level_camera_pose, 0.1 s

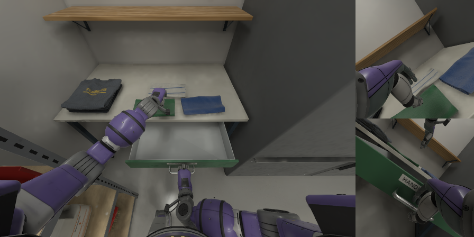R 21 719 174, 0 90 43, 0 -43 90, 28, tips 15 25 124, 21 69 125, 4 69 125, -13 69 122. L -82 477 516, 8 88 47, -14 48 -87, 44, tips 15 -17 125, 21 -76 126, 4 -76 125, -13 -77 122. Base. Head 0 52. Camera 1428, 0 78 62, 100 0 0
R505680294500590543500457590028t500500500i500500500m500500500r500500500 L480619379508588547486548413044t500500500i500500500m500500500r500500500 B500500500 E500500

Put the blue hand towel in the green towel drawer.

R505678292500590544500456590029r500499500 Lm500501500r500501500
